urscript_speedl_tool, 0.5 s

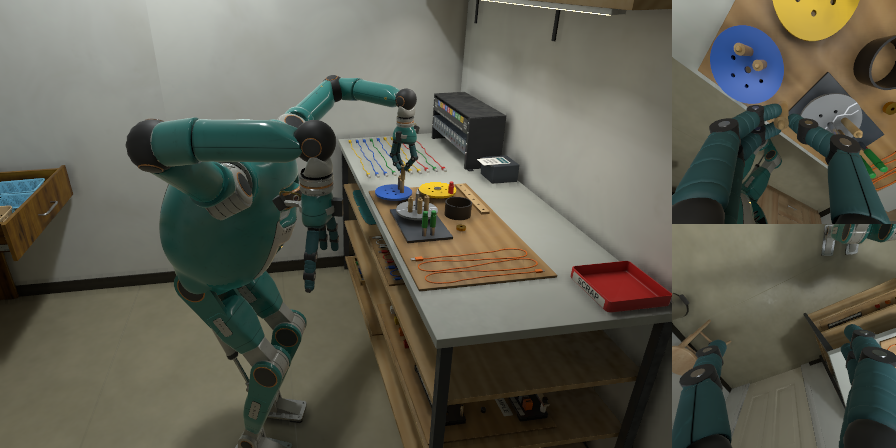R -42 489 819, 0 100 0, 22 0 97, 126, tips 0 -75 146, 12 74 147, -12 74 147. L 225 622 1688, 1 100 0, 73 -1 -68, 5, tips 0 12 145, 12 -11 146, -12 -10 146. Base. Camera 785, -1 45 89, 100 2 0

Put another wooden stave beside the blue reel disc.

speedl(in_tool([0.000, 0.000, 0.000, 0.00, 0.00, 0.00]), a=5) # right
rq_move(0) # right
set_thumb([0.000, 0.000, 0.000]) # right
set_index([0.000, 0.000, 0.000]) # right
set_middle([0.000, 0.000, 0.000]) # right
speedl(in_tool([0.050, -0.173, 0.057, 0.00, 0.00, 0.17]), a=5) # left
rq_move(255) # left
set_thumb([0.000, 0.000, 0.000]) # left
set_index([0.000, 0.000, 0.000]) # left
set_middle([0.000, 0.000, 0.000]) # left
set_base([0.000, 0.000, 0.000])
